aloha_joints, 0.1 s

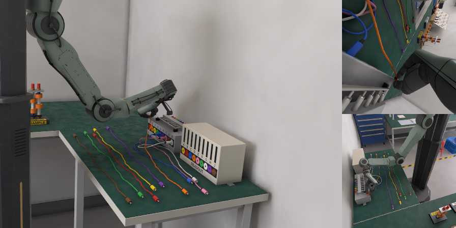R joints 20 29 78 54 -101 -157, 710 -25 107, 74 35 -57, -57 78 -26, 0, tips 19 43 148, 21 70 150, 8 54 76, -13 52 67. Torso joints 640. Base. Camera -918 -1265 663, 80 54 -26, 58 -81 8
[0.344, 0.512, 1.365, 0.941, -1.771, -2.735, 0.00, 0.019, 0.043, 0.148, 0.021, 0.070, 0.150, 0.008, 0.054, 0.076, -0.013, 0.052, 0.067, 0.640, 0.000, 0.000, 0.000]

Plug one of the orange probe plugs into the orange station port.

[0.344, 0.511, 1.363, 0.940, -1.768, -2.737, 0.00, 0.020, 0.048, 0.147, 0.022, 0.063, 0.148, 0.008, 0.054, 0.076, -0.013, 0.052, 0.067, 0.639, 0.000, 0.000, 0.000]
